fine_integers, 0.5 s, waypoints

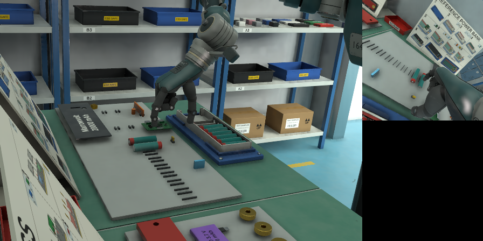R 577 -84 67, 0 1 -100, 100 -2 0, 50, tips 15 3 124, 15 92 125, 6 43 74, -10 40 66, -21 39 59. Base. Camera 987 770 419, -42 -84 -35, -90 43 7
57746,-8437,6729,-22419,-21930,-119,5010,1510,254,12442,1508,9183,12540,641,4346,7388,-951,4015,6584,-2112,3899,5941,0,0,0

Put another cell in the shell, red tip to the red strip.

64496,-6311,5129,-22717,-21734,-137,5023,1569,294,12477,1514,9179,12538,641,4344,7395,-955,4022,6562,-2089,3901,5943,-16,42,-9
